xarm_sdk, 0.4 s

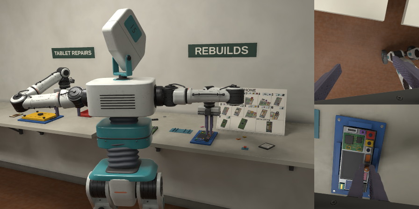R 310 -454 43, 0 0 -100, -30 -96 0, 12. L 269 410 179, 0 0 -100, 0 -100 0, 128. Base. Camera -1264 -326 616, 96 11 -24, 11 -99 -4
right.set_servo_cartesian([310.3, -454.4, 43.2, 179.9, -0.3, -17.2])
right.set_gripper_position(79)
left.set_servo_cartesian([268.8, 409.7, 179.3, 180.0, 0.0, 0.0])
left.set_gripper_position(850)
base.move(0.0, 0.0, 0.0)

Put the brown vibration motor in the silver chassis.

right.set_servo_cartesian([310.5, -454.4, 30.8, 179.9, -0.2, -17.2])
right.set_gripper_position(61)
